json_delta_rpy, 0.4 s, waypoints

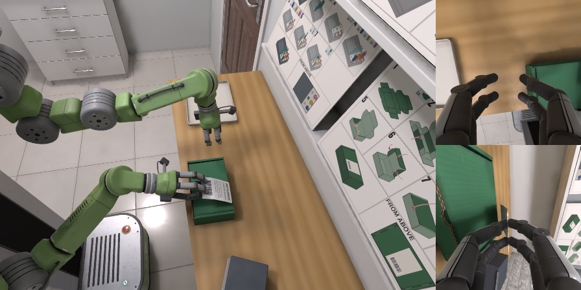R 540 -17 138, 94 -6 -34, 34 -2 94, 0, tips 18 -6 145, 18 5 146, -18 5 146, -18 -6 146. L 614 188 124, 17 -3 -99, -17 -98 0, 36, tips 18 26 147, 18 -26 147, -18 -25 146, -18 26 146. Base. Camera 489 -375 862, 14 57 -81, 98 -19 4

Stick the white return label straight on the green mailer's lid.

{"right": {"position": {"x": 0.0, "y": 19.4, "z": -0.8}, "rotation": {"roll": 0.5, "pitch": 0.1, "yaw": 2.0}, "thumb": {"thumb_x": 0.0, "thumb_y": 14.6, "thumb_z": -8.1}, "index": {"index_x": 0.0, "index_y": -23.1, "index_z": -13.2}, "middle": {"middle_x": 0.0, "middle_y": -24.2, "middle_z": -14.0}, "ring": {"ring_x": 0.0, "ring_y": 21.0, "ring_z": -12.0}}, "left": {"position": {"x": 0.0, "y": 0.1, "z": 0.0}, "thumb": {"thumb_x": 0.0, "thumb_y": 0.2, "thumb_z": -0.3}, "index": {"index_x": 0.0, "index_y": 0.1, "index_z": -0.4}, "middle": {"middle_x": 0.0, "middle_y": -0.4, "middle_z": 0.1}, "ring": {"ring_x": 0.0, "ring_y": 0.4, "ring_z": 0.1}}}
